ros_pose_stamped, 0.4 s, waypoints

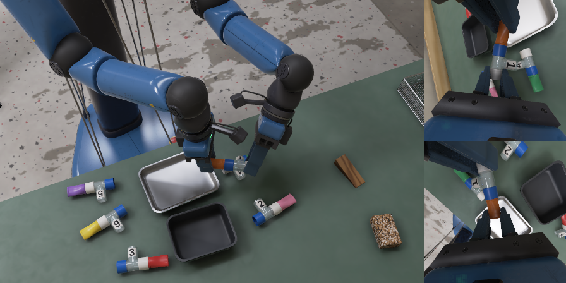R 556 11 93, 11 12 -99, 76 -65 0, 24. L 617 87 92, 26 -57 -78, -62 52 -59, 25. Camera 961 -237 935, -45 29 -85, 53 85 1
right_pose: {position: {x: 0.5563, y: 0.0112, z: 0.0934}, orientation: {x: -0.904, y: -0.420, z: -0.074, w: 0.033}}
right_gripper: {position: 0.0243}
left_pose: {position: {x: 0.6170, y: 0.0874, z: 0.0923}, orientation: {x: -0.359, y: 0.872, z: -0.333, w: 0.011}}
left_gripper: {position: 0.0246}

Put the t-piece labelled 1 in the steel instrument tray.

right_pose: {position: {x: 0.5538, y: 0.0088, z: 0.0926}, orientation: {x: -0.904, y: -0.420, z: -0.070, w: 0.031}}
right_gripper: {position: 0.0430}
left_pose: {position: {x: 0.6191, y: 0.0901, z: 0.0925}, orientation: {x: -0.361, y: 0.872, z: -0.331, w: 0.015}}
left_gripper: {position: 0.0000}
